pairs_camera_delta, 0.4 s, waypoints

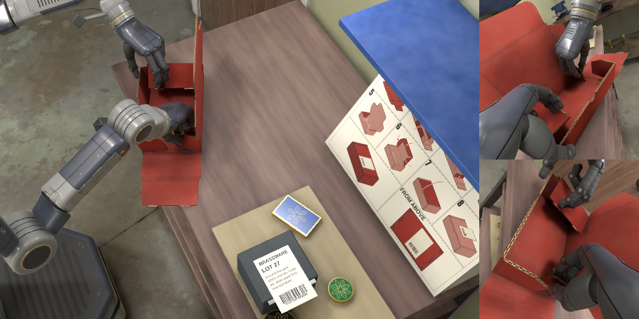R -133 -47 1311, 31 57 77, 19 -82 53, 0, tips 17 42 122, 25 54 124, 4 53 122, -10 43 56, -22 42 51. L -220 -197 1379, 9 77 64, -81 -31 50, 59, tips 15 -10 124, 24 -84 125, 7 -85 126, -10 -41 66, -21 -39 59. Base. Camera 1878, 0 -54 -84

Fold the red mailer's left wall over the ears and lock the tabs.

R: position x=+0 y=+7 z=+8 rotation rx=-0.7 ry=-0.6 rz=+0.2 grip=+1 thumb thumb_x=+3 thumb_y=+26 thumb_z=-14 index index_x=-4 index_y=-13 index_z=-6 middle middle_x=+1 middle_y=-10 middle_z=-5 ring ring_x=+0 ring_y=+0 ring_z=+0 little little_x=+0 little_y=+0 little_z=+0 | L: position x=+15 y=-4 z=+3 rotation rx=-0.1 ry=+3.5 rz=+5.2 grip=-1 thumb thumb_x=+0 thumb_y=+0 thumb_z=+0 index index_x=+0 index_y=+0 index_z=+0 middle middle_x=+0 middle_y=+2 middle_z=+0 ring ring_x=+0 ring_y=+0 ring_z=+0 little little_x=+1 little_y=+0 little_z=-1 | base forward=+0 left=+0 turn_left=+0.0
